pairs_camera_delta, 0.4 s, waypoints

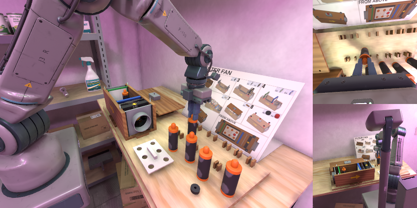R 143 45 562, 3 91 42, 49 35 -80, 15. Base. Camera 416, -4 -90 -42

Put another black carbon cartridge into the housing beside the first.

position x=-1 y=-48 z=-22 grip=-15 | base forward=+0 left=+0 turn_left=+0.0
